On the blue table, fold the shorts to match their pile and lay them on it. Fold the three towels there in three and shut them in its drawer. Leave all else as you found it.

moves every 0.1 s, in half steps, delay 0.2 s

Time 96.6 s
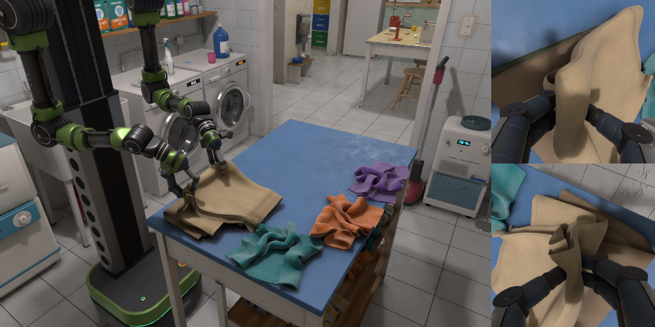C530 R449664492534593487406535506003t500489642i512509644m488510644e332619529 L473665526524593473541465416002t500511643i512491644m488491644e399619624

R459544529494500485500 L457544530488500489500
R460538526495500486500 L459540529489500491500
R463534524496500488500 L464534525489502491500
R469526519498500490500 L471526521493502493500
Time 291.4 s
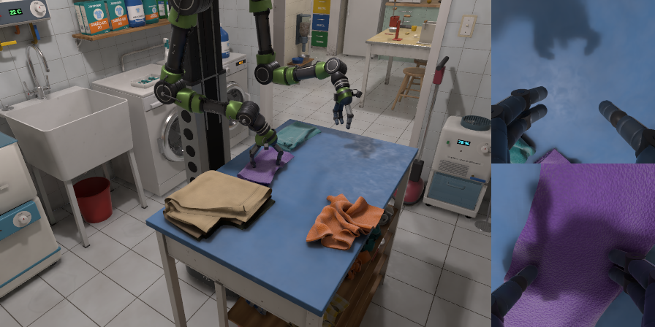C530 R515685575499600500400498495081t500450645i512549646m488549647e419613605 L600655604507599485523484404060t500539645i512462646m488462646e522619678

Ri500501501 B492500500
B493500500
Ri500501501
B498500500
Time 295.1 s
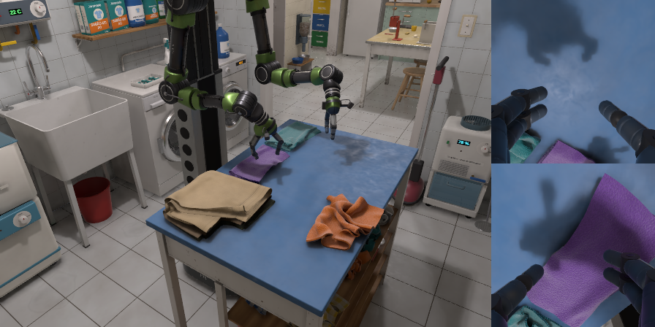C530 R518670566505600504401506486070t500456645i512543646m488543646e426616609 L585660589501599488492488401060t500539645i512462646m488462646e524618673

R561484396505472489500 L466508458498522501500
R558488401504472488500 L465508456498520501500
R554492406504472488500t500501500 L465510456498520501500
R553492404502472486500 L465510456498518501500
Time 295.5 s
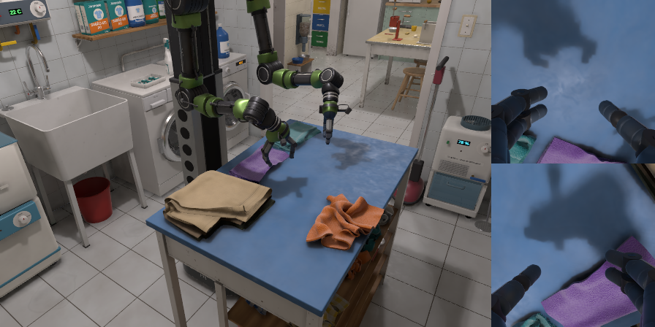C530 R530666548510599508405512470074t500453645i512545646m488545646e445620598 L580662582499599489480489403060t500539645i512462646m488462646e526617669

R551494406504472488500 L463512455498518501500
R553494404504472488500 L463514455498518501500
R551496406504472488500i500499500m500499500 L465512454498520501500
R549496412502472486500 L466512458498518501500
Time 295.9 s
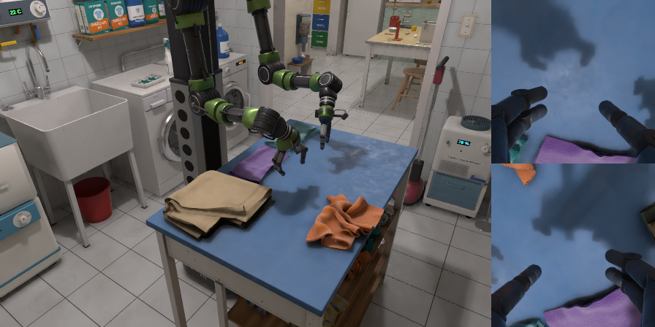C530 R540665530516598513414520454074t500454645i512545646m488545646e462617579 L573664574497599489468488406060t500539645i512462646m488462646e528616664

R541496423502476489500 L469510463498516501500
R532496438501480492500 L475508471498512501500
R522496455501486494500 L482506481498510501500
R513496476 L488502489
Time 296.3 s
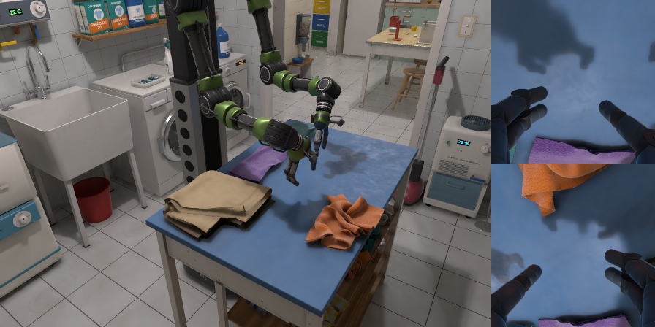C530 R548665517520596518422527443073t500454645i512544646m488545646e470613566 L569666567495599488460487409060t500539645i512462646m488462646e529615661

hold
R502498499499500498500
hold
hold
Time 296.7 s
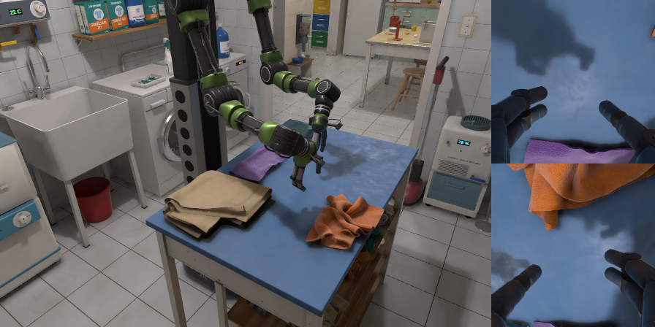C530 R551665511521596520427529438073t500454645i512544646m488545646e475609559 L566667564494599488456487411060t500539645i512462646m488462646e529614658

hold
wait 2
L500500507
hold
hold
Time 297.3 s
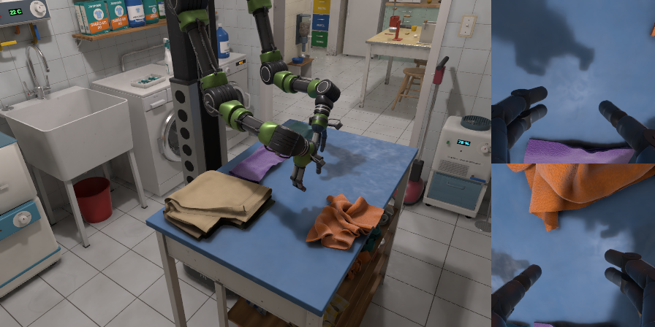C530 R551665511522596519427529438073t500454645i512544646m488545646e475609559 L566667564494599488456487411060t500539645i512462646m488462646e529614658

hold
hold
B502497500
B508489500
B516477501
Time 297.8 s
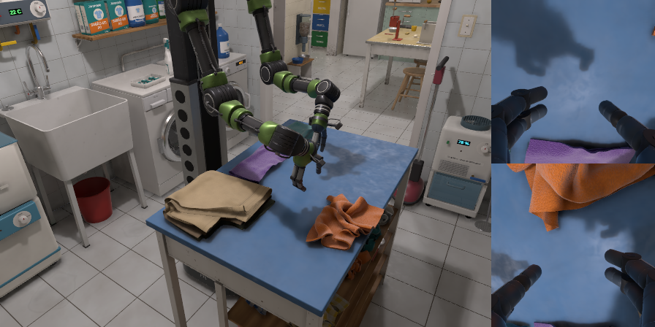C530 R551665511522596519427529438073t500454645i512544646m488545646e475609559 L566667564494599488456487411060t500539645i512462646m488462646e529614659

B523465501
B529455501
B534450501
B536448501
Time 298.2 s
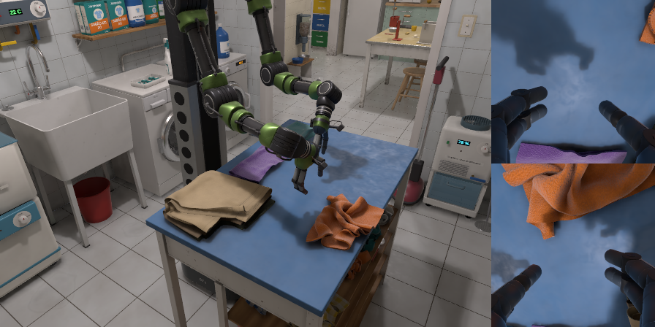C530 R552664503522596519427529438073t500454645i512544646m488545646e475609549 L567667556494599487456486411060t500539645i512462646m488462646e529614649

B534450501
B530454501
B525463501
B518474501
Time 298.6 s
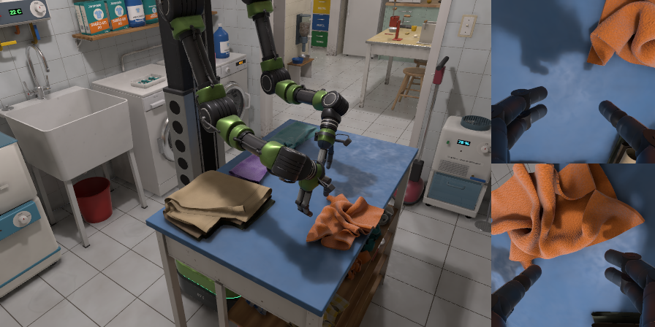C530 R551665475522596520427529438073t500454645i512544646m488545646e475609523 L566668528494599488456487411060t500539645i512462646m488462646e529614624

L500496507 B509486500
hold
hold
hold
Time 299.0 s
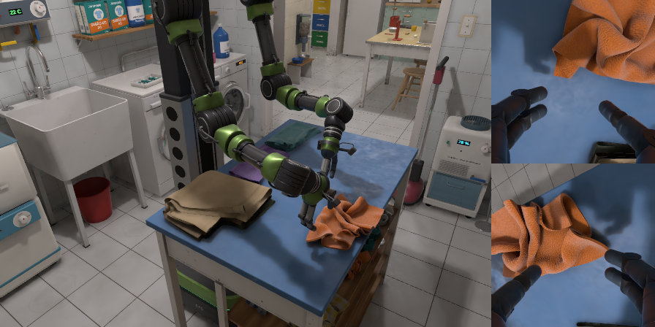C530 R551665461522596520427529438073t500454645i512544646m488545646e474609510 L566668514494599488457487411060t500539645i512462646m488462646e528614610

hold
hold
hold
hold
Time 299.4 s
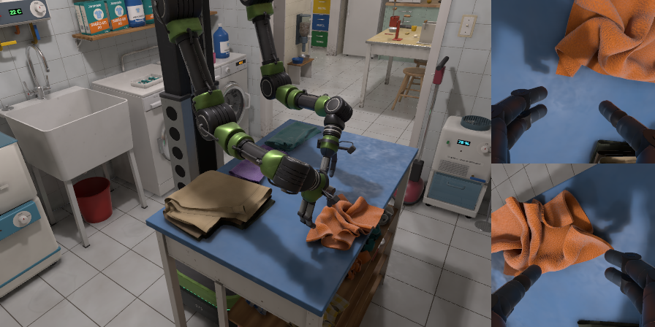C530 R551664463522596519427529438073t500454645i512544646m488545646e474609510 L566667516494599488457486411060t500539645i512462646m488462646e528614610

hold
hold
hold
hold
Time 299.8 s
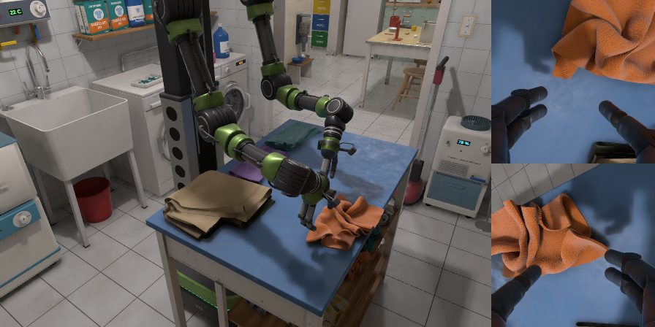C530 R551665461522596519427529438073t500454645i512544646m488545646e474609509 L566667515494599488456487411060t500539645i512462646m488462646e528614609

hold
hold
R501502504 L500502500
R503506508 L499508498
